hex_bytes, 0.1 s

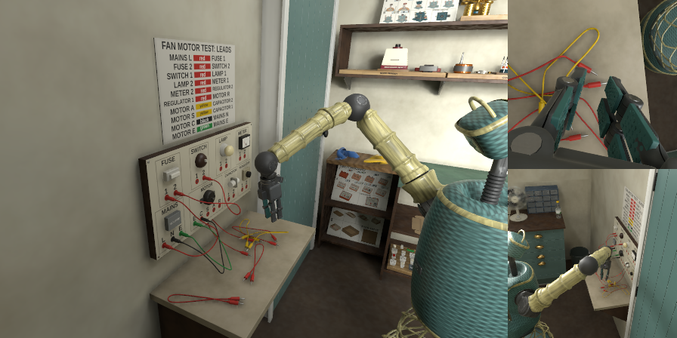R 90 586 1076, 16 98 11, 57 0 -82, 27. Base. Camera 1500, 1 34 94, 100 -2 0

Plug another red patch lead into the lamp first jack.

78A74E8ED7D080B8F4C2D801800803
